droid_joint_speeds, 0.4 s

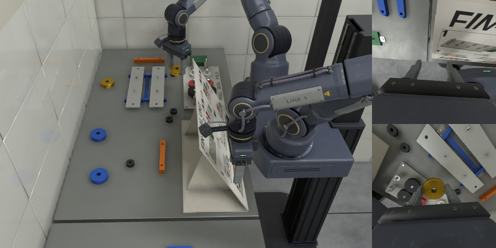R joints 52 34 59 114 -58 63 -8, 402 -271 978, 1 0 -100, 71 -71 0, 56. L joints -48 -22 -55 132 -42 67 14, 252 327 1044, 0 0 -100, 0 -100 0, 65. Torso joints 579. Base. Camera 405 976 1759, -2 -76 -65, -100 3 0

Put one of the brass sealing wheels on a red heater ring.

[0.57, -0.28, 0.10, 0.47, -0.02, -0.36, -0.32, 0.58, 0.00, 0.00, 0.00, 0.00, 0.00, 0.00, 0.00, 0.41, -0.002, 0.000, 0.000, 0.000]
